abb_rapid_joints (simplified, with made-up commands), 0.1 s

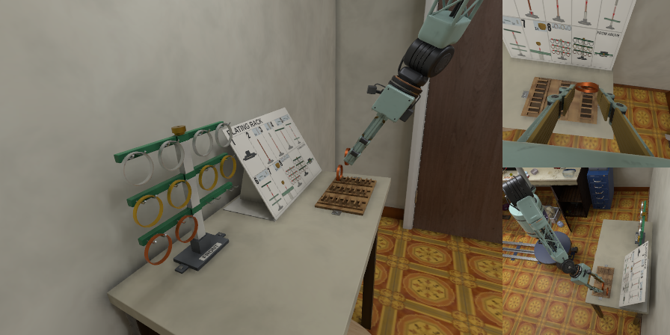R joints 45 57 93 -105 -23 67, 805 -598 117, 53 0 -85, -1 -100 0, 59. Torso joints 157. Camera 622 302 404, 53 -78 -33, -84 -53 -10
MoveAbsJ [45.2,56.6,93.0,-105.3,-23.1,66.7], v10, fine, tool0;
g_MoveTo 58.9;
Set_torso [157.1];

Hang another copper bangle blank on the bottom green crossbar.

MoveAbsJ [42.6,55.2,94.6,-106.3,-23.6,70.4], v300, fine, tool0;
g_MoveTo 49.2;
